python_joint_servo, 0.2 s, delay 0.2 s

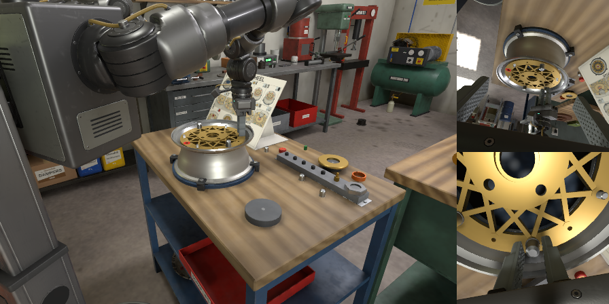R joints 111 30 -126 108 -61 10 -140, 512 -251 136, 0 0 -100, 82 57 0, 24. L joints 104 32 -92 89 -66 41 51, 535 110 306, -21 -60 -77, 94 -33 0, 110. Torso joints 795. Base. Camera -295 -621 477, 80 42 -43, 46 -89 -1
right.servo_j([1.945, 0.527, -2.206, 1.878, -1.058, 0.175, -2.450])
right.gripper.move(0.024)
left.servo_j([1.818, 0.567, -1.600, 1.560, -1.147, 0.717, 0.896])
left.gripper.move(0.110)
torso.move(0.795)
base.move(0.000, 0.000, 0.000)

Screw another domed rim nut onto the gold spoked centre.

right.servo_j([1.963, 0.517, -2.239, 1.881, -1.029, 0.184, -2.894])
